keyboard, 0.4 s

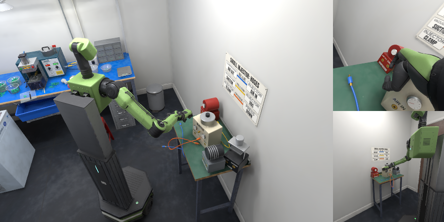R 85 1191 1284, 22 94 26, 64 -34 69, 14, tips 17 26 107, 17 68 108, 6 43 74, -10 40 66. Base. Camera 2131, -5 65 76, 100 7 0

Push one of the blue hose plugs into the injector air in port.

> f12 x1
